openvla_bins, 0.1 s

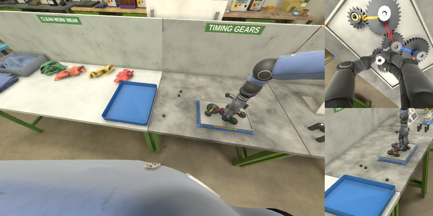R 452 48 745, 3 59 81, 80 -50 33, 14, tips 0 -19 176, 15 15 177, -15 19 178. Base. Camera 717, -1 -58 -81

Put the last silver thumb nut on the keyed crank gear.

128 129 129 128 129 130 0 128 128 128 128 128 128 128 128 128 128 128 128
